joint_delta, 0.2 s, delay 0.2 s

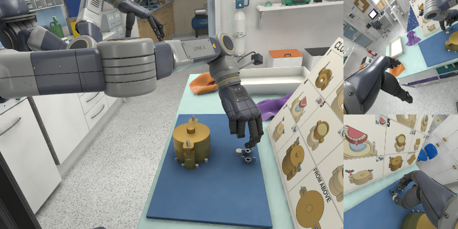R joints 9 87 -100 43 63 -99 118, 636 -208 59, -1 0 -100, 9 -100 0, 29, tips 15 25 124, 24 68 125, 7 69 126, -10 41 65, -22 39 59. L joints -44 83 49 112 -58 -116 -56, 460 182 262, 0 0 -100, -98 17 0, 96, tips 15 12 123, 21 -106 124, 4 -106 125, -13 -107 122, -28 -104 102. Torso joints 578. Base. Camera 365 -688 433, 16 87 -47, 97 -24 -11

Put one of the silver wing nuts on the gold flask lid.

R483490502456497505503501t500500500i500500500m500500500r500500499l500500500 B500500500
